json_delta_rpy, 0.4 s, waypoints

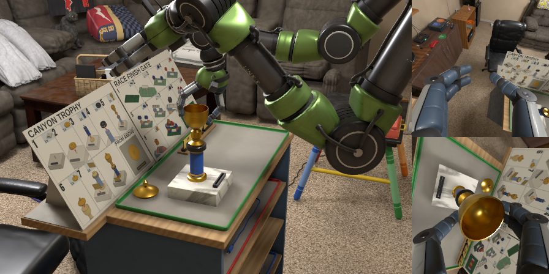R 689 -135 1045, 37 20 -91, 79 44 42, 65, tips 0 -42 145, 12 40 147, -12 40 147. L 648 319 1329, 81 14 -57, 17 -98 0, 32, tips 0 25 146, 12 -24 147, -12 -24 147. Base. Camera 132 1164 1614, 34 -84 -41, -93 -37 -1

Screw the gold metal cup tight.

{"right": {"position": {"x": -0.7, "y": -0.1, "z": 0.0}, "rotation": {"roll": 0.2, "pitch": 0.5, "yaw": -57.2}, "grip": 0.40, "thumb": {"thumb_x": 0.0, "thumb_y": 10.7, "thumb_z": -1.0}, "index": {"index_x": 0.0, "index_y": -7.0, "index_z": -1.0}, "middle": {"middle_x": 0.0, "middle_y": -6.0, "middle_z": -0.2}}, "left": {"position": {"x": 0.6, "y": 0.8, "z": -0.4}, "thumb": {"thumb_x": 0.0, "thumb_y": 0.3, "thumb_z": 0.1}, "index": {"index_x": 0.0, "index_y": -0.7, "index_z": -0.2}, "middle": {"middle_x": 0.0, "middle_y": 0.3, "middle_z": -0.2}}, "base": {"forward": 0.2, "left": -0.1, "turn_left": 0.0}}
